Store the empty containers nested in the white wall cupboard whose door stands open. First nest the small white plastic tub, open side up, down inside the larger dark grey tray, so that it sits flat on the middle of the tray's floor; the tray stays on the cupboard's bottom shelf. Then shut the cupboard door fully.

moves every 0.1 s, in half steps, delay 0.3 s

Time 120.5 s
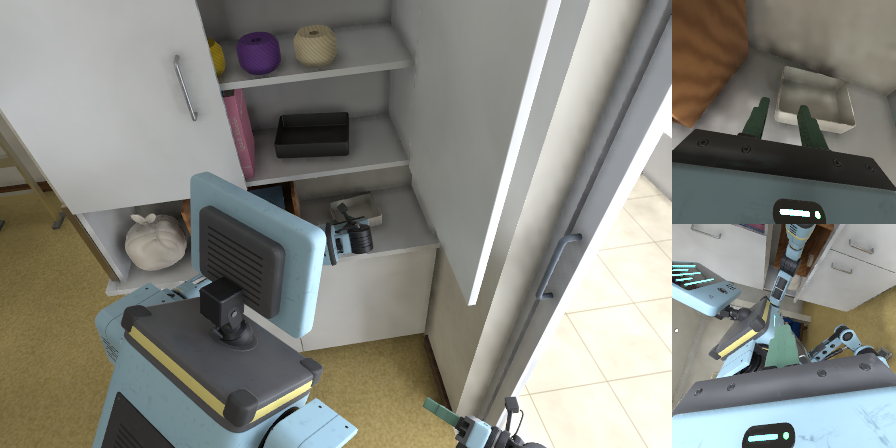C545 R535726342421505561532588534000e531703251 L492755510474547584596500529040e430736452

Le507530482
Le508528481
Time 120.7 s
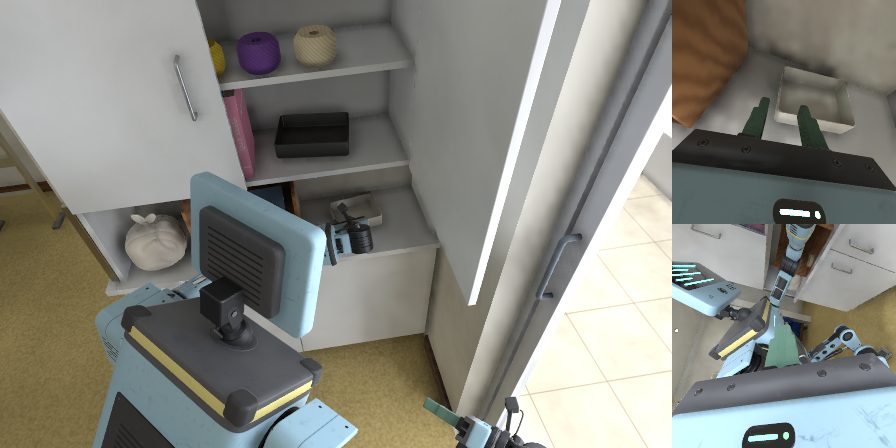C545 R535726342421505561532588534000e531703251 L492755510475547584596500529040e431740451

Le510528480
Le510528480
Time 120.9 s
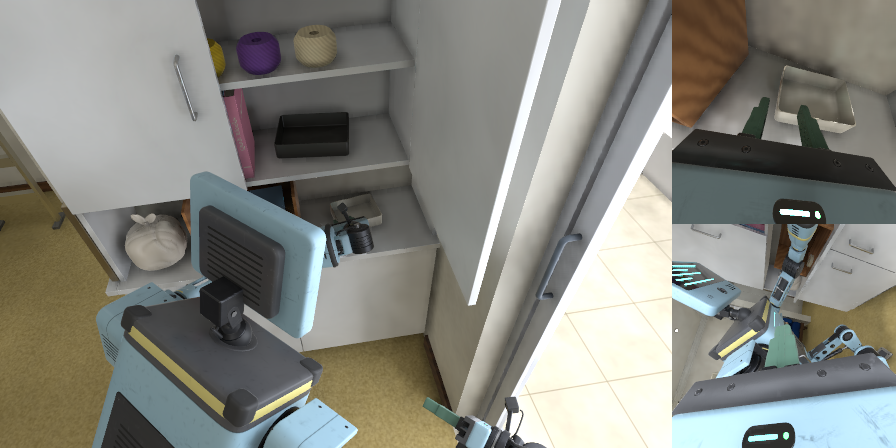C545 R535726342421505561532588534000e531703251 L492755510475547584596500529040e431743449

L500500500e510524477
Le506516485
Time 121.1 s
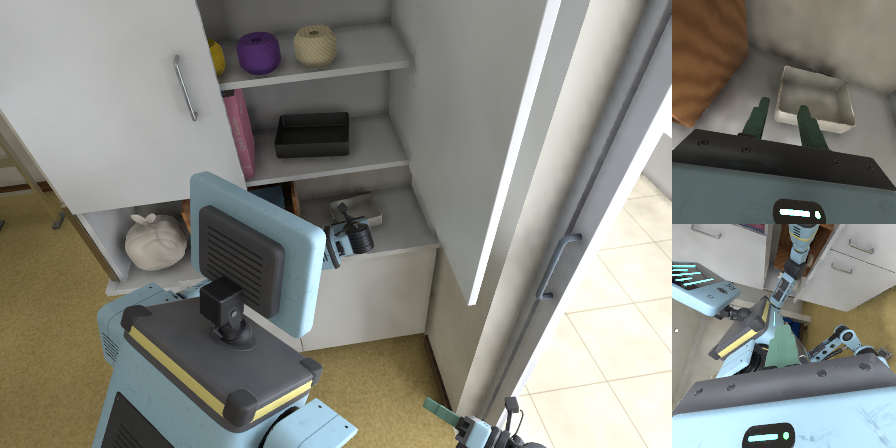C545 R535726342421505561532588534000e531703251 L492755510475547584596500529040e432746447

hold
hold
